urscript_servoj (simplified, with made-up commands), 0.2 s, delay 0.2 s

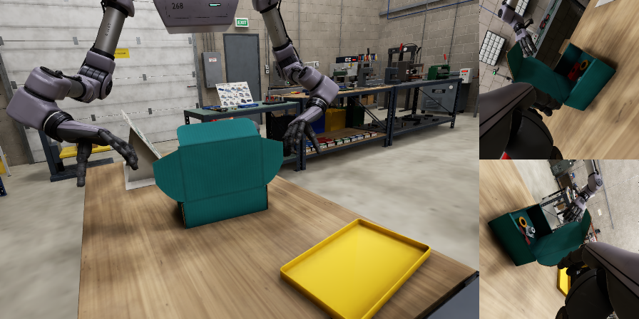R joints 2 25 93 77 -78 -113, 452 -266 186, 47 25 -85, -21 96 17, 96, tips 15 -12 123, 26 105 124, 5 107 125, -16 106 122, -39 101 104. L joints -25 24 113 62 -55 -91, 335 264 146, 42 -3 -91, -19 97 -12, 96, tips 15 12 123, 26 -106 124, 5 -106 125, -16 -106 122, -40 -102 103. Torso joints 680. Base. Camera 1076 -53 378, -94 15 -30, 18 98 -7
right: servoj([0.0342, 0.4382, 1.6262, 1.3517, -1.3566, -1.9712])
right: rq_move(0)
right: set_thumb([0.015, -0.012, 0.123])
right: set_index([0.026, 0.105, 0.124])
right: set_middle([0.005, 0.107, 0.125])
right: set_ring([-0.016, 0.106, 0.122])
right: set_little([-0.039, 0.101, 0.104])
left: servoj([-0.4283, 0.4225, 1.9695, 1.0866, -0.9517, -1.5902])
left: rq_move(0)
left: set_thumb([0.015, 0.012, 0.123])
left: set_index([0.026, -0.106, 0.124])
left: set_middle([0.005, -0.106, 0.125])
left: set_ring([-0.016, -0.106, 0.122])
left: set_little([-0.040, -0.102, 0.103])
set_torso([0.680])
set_base([0.000, 0.000, 0.0000])

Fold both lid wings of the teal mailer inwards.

right: servoj([0.0120, 0.3285, 1.5670, 1.1665, -1.1749, -2.1542])
right: set_little([-0.040, 0.102, 0.103])
left: servoj([-0.3898, 0.3687, 1.9010, 1.0055, -0.7938, -1.8194])
left: set_index([0.026, -0.105, 0.124])
left: set_little([-0.040, -0.103, 0.103])
set_base([0.000, 0.000, 0.0001])
